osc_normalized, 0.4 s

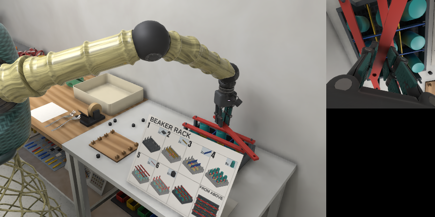R 883 -472 190, 1 0 -100, -96 28 -1, 21. Camera -37 -1252 926, 52 69 -50, 81 -59 2

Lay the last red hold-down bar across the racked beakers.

[-0.390, 0.339, -0.020, 0.005, 0.010, 0.455, 1.00]
